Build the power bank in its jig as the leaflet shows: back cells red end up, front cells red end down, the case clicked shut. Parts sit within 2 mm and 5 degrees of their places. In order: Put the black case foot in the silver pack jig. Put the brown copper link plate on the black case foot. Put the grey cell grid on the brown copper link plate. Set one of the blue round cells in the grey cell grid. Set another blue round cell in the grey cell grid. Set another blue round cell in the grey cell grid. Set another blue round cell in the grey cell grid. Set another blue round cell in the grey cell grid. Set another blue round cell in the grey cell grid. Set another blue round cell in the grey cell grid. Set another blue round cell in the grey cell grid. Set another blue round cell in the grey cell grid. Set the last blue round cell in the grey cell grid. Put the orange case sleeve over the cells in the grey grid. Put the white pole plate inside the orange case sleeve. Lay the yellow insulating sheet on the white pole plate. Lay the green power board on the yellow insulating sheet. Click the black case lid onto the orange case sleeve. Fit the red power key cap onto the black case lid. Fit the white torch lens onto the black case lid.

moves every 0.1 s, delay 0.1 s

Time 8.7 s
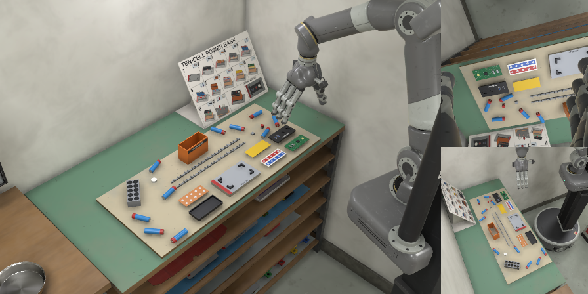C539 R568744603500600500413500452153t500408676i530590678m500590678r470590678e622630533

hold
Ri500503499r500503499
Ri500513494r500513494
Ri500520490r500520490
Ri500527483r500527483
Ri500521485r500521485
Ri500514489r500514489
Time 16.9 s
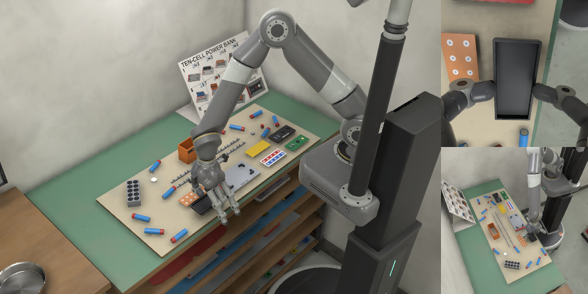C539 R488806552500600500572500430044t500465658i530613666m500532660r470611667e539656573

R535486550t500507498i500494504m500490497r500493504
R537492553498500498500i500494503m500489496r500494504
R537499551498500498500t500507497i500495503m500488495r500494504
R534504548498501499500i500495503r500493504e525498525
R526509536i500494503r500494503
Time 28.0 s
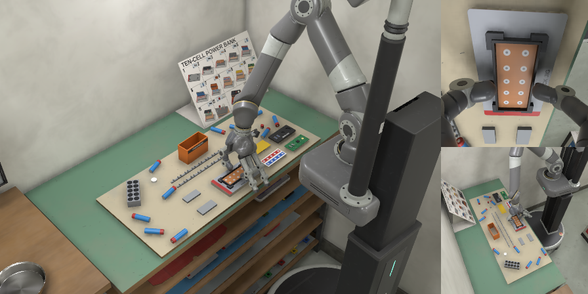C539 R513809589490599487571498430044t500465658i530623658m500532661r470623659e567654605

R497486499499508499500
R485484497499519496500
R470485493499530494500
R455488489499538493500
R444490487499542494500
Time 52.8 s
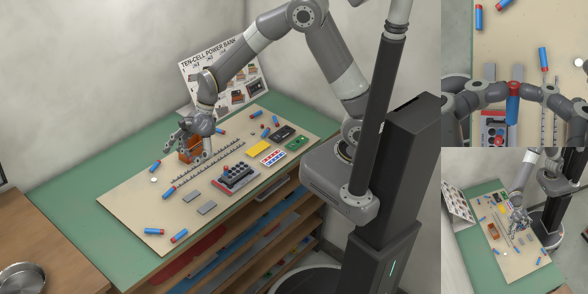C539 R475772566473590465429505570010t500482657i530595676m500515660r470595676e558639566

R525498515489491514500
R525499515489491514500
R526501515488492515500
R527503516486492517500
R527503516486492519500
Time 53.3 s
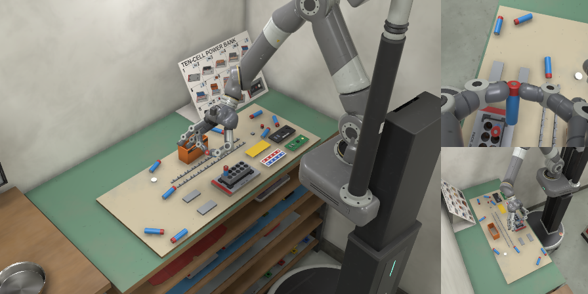C539 R488771574458571443417497556010t500482657i530595676m500515660r470595676e567641584

R528507517484494519500e510531553
R529512518480497519500e502542556
R529515518477498518500e499553557
R525519516478499516500e497560553
R518523512480500514500e497564547
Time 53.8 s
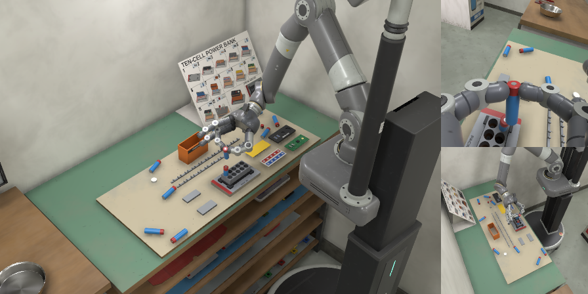C539 R504775582446531422416485552010t500482657i530595676m500515660r470595676e571659612

R514526509482500512500e504567543
R508528507487499508500
R503526504493499504500
R500517500497500501500
hold
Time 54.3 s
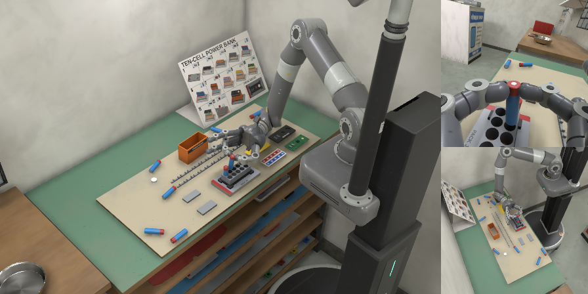C539 R508788586444503417418484555010t500482657i530595676m500515660r470595676e572690632

hold
hold
R499503499
R498506499
R498505499
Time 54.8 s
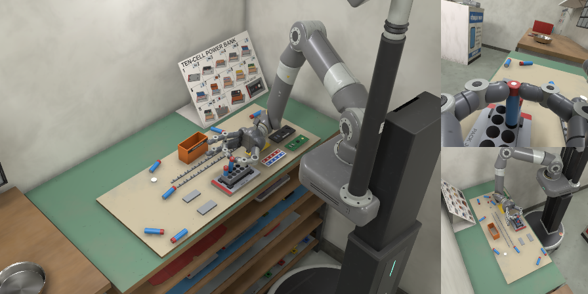C539 R508790586443503418418485556010t500482657i530595676m500515660r470595676e572692633

R499503500
R500503500500500499500
R500503500499500498500
R498503502496500496500
R497503503494500494500
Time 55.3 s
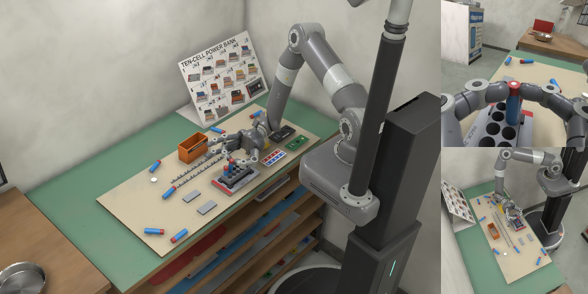C539 R508792586443503418418488556010t500482657i530595676m500515660r470595676e571694633

R497504503494500494500
R497506502495500495500
R499508502497501497500
R500510501
R500510500500500500500
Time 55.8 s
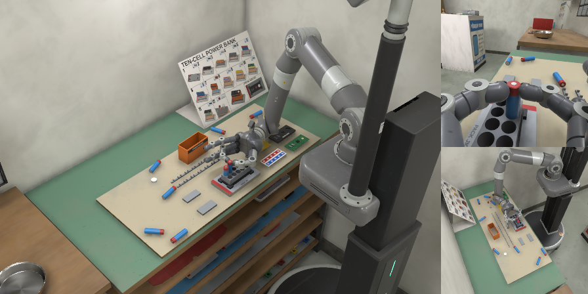C539 R506795587443501418418500557010t500482657i530595676m500515660r470595676e569698633

R500508500
R500504500
hold
hold
R500500500t500507496m500489495
Rt500503499m500496499
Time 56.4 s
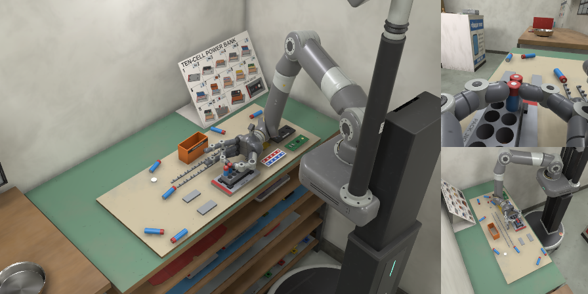C539 R506798587443501418418500557010t500482657i530595676m500515660r470595676e568702634

Rt500499500m500501500
Rt500498500m500502500
Rt500496500m500503500
hold
Ri500502499m500503500r500502499
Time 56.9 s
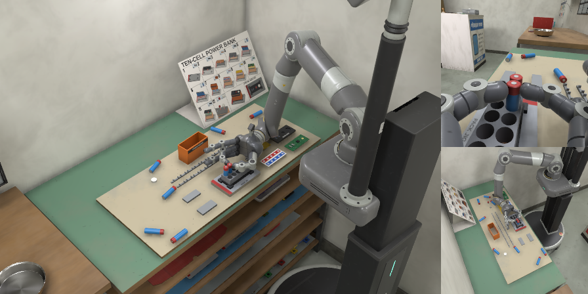C539 R506798587443501418418500557014t500480658i530595676m500517660r470595676e568702634

Rt500499500i500513493r500513493
Ri500520489r500517491
Ri500520488r500516490
R500499500i500515489r500516489
R500493499502500498500i500510492r500513490
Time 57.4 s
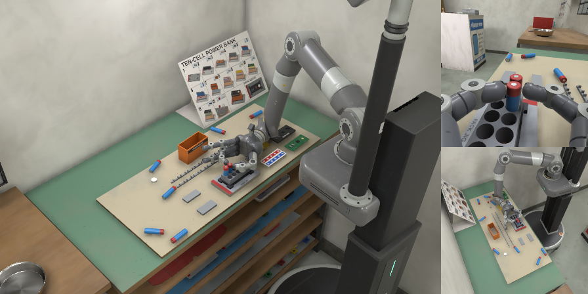C539 R506798587443501418418500557019t500478658i530614666m500520660r470611668e568702634

R498486497505500498500i500507494
R492485490516498501500r500503497e487458481
R484489483527496506500r500503497e480447470
R476492474534493509500r500504496e479443461
R471495467537490510500e479444454
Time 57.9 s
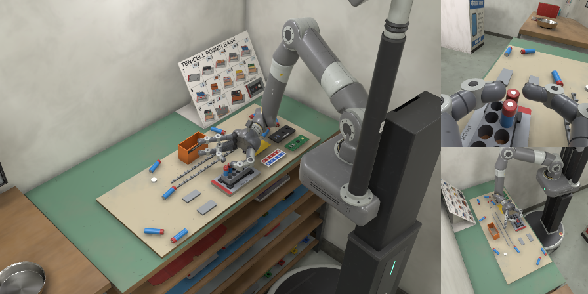C539 R503793583445518418417484553019t500477658i530624657m500520660r470621660e564685626

R468497463538487510500e477448448
R466499461537484510500r500505496
R464501460536480509500
R464502459535478507500r500503497
R463503457534476506500e482479449
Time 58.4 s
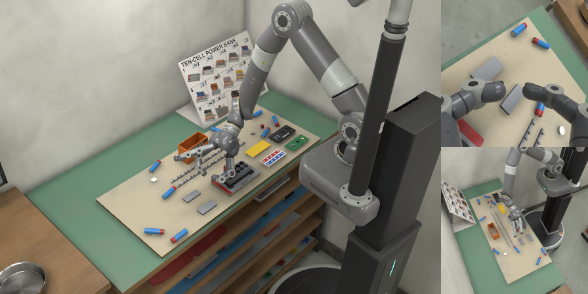C539 R485793563458560432416445503019t500477658i530624657m500520660r470624657e552660599

R463505457532474505500e483489457
R465505463527475503500e479496458
R468505466524476502500e475501453
R471507468522476501500e474505451
R472509468520475499500e473512451
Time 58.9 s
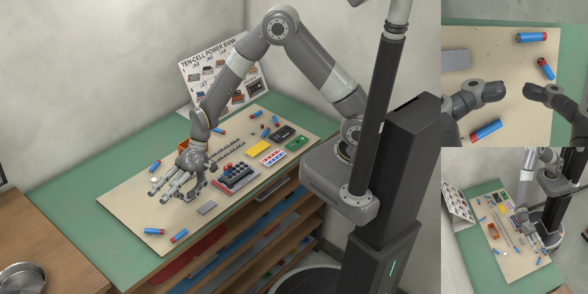C539 R467796542478588458437454437019t500477658i530624657m500520660r470625656e540655574

R473511469519475498500e473518454
R474514471518474497500e473525454
R476516473517472495500
R482517479511477497500
R490516488505486499500
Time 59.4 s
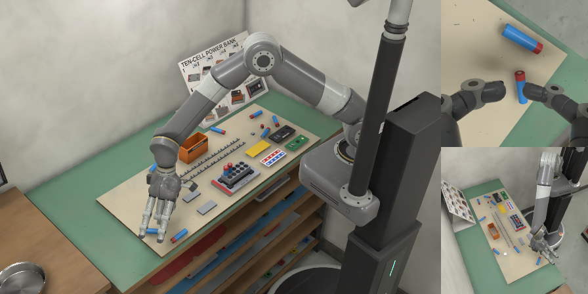C539 R453803525497599484478484404019t500477658i530624657m500520660r470625656e526667549

R497511498501494500500
hold
hold
hold
hold
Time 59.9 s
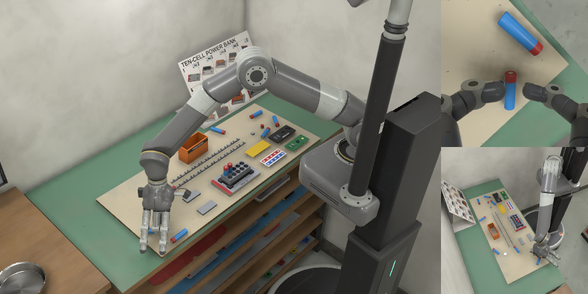C539 R450808522499599488491488401019t500477658i530624657m500520660r470625656e522673545

hold
hold
R500500501
hold
hold
R501500500
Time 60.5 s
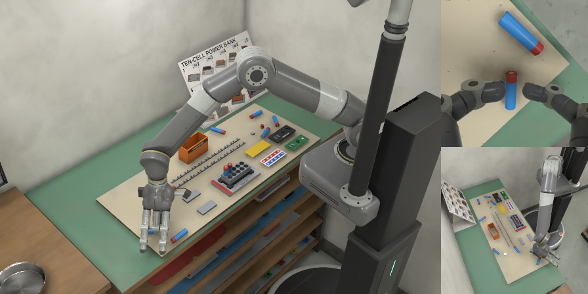C539 R450808522499599488490487401019t500477658i530624657m500520660r470625656e522673545

hold
R500502500
R500508500
R501514500
R501515500
R500512500
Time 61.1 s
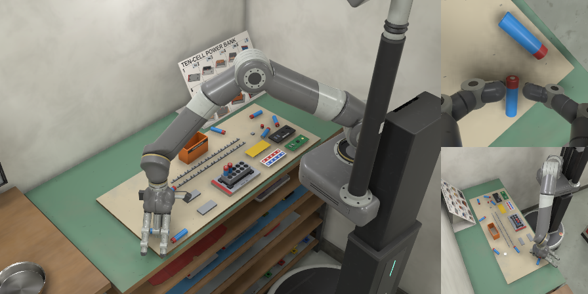C539 R450812522500599488490488401019t500477658i530624657m500520660r470625656e521675545

R500508500
R500505500t500505500m500495499
hold
Rm500495500
Rt500499500m500499500
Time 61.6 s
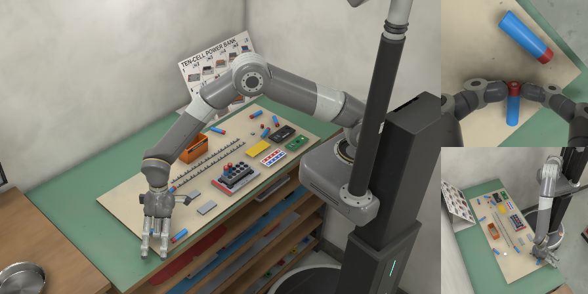C539 R450815522499599488490487401013t500480658i530624657m500517660r470625656e519677545

Rt500503498i500496503m500493496r500496504
Rt500506496i500493506m500488493r500493506
R501495500501501500500t500509495i500492506m500486492r500493506
R501484501501504500500i500492506r500492506
R504470504500511499500t500509496i500492506m500487493r500492506
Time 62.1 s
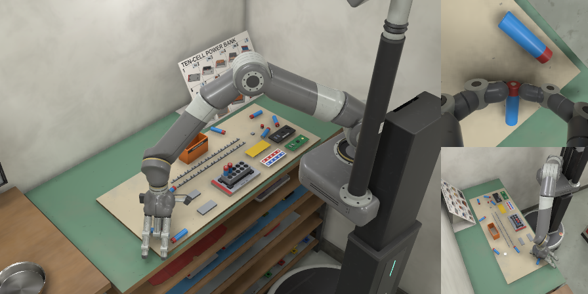C539 R450814522499599488489488401011t500481657i530617663m500515659r470619662e520677545

R511457511499522497500i500492505m500486493r500492506
R519451518499530496500i500492505r500492505
R526453525500535495500i500492505r500492505
R532458531498537495500i500492505r500492505e535460501
R536463535494538497500t500509495i500492505r500492505
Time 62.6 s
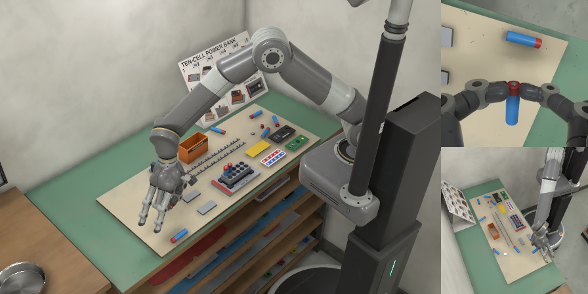C539 R459791531498599488442489419010t500482657i530605671m500515660r470606671e532658545

R537469537490536499500i500493504
R537475537485533501500
R535481535482530502500
R534485535479527502500e531483528
R534487534477525502500e523489520
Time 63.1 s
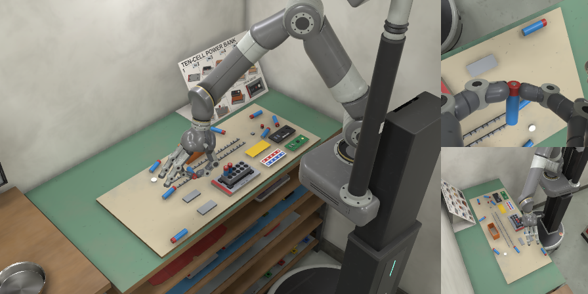C539 R478776551484593468406475475010t500482657i530597676m500515660r470600675e554640558

R533491533475524502500e513497519
R533494535473522501500e505504527
R532497536471520501500e500512541
R532500536469518501500e496521554
R532503535468515502500e495531563
